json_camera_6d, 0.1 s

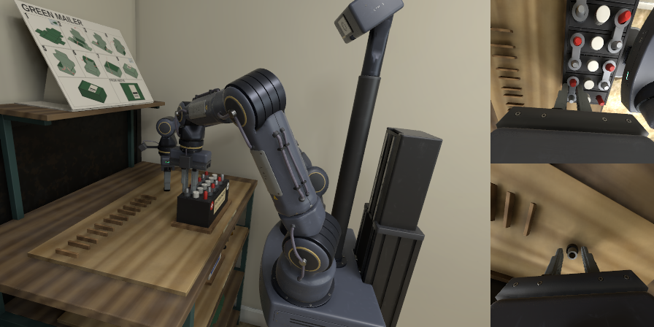R -299 79 1078, -9 95 28, -30 -30 91, 35. L -168 76 845, -10 95 29, 97 15 -17, 15. Base. Camera 449, 10 -95 -29
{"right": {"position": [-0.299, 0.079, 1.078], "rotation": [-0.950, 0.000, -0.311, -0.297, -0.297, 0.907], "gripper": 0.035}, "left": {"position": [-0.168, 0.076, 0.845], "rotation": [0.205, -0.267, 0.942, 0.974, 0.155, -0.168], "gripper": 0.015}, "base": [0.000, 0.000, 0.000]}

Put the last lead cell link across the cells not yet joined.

{"right": {"position": [-0.299, 0.079, 1.077], "rotation": [-0.953, -0.002, -0.303, -0.289, -0.297, 0.910], "gripper": 0.009}, "left": {"position": [-0.168, 0.076, 0.845], "rotation": [0.206, -0.268, 0.941, 0.973, 0.155, -0.169], "gripper": 0.025}, "base": [0.000, 0.000, 0.000]}
